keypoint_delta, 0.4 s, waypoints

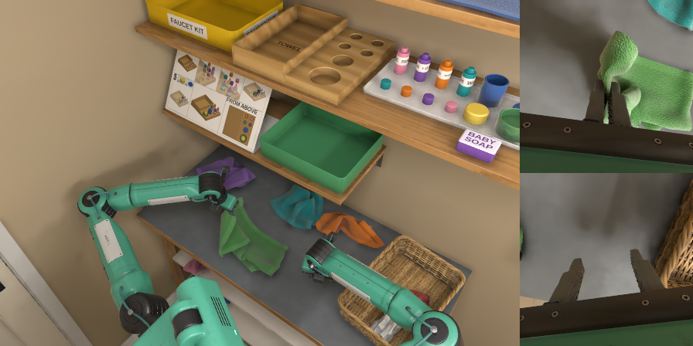R 155 1255 752, 8 97 24, 95 0 -30, 60. L -154 1206 1006, 19 93 30, 85 -1 -52, 6. Base. Camera 1362, -3 71 70, 100 4 0

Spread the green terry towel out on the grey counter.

R501500500 L481534530484506493490506485 B500500500
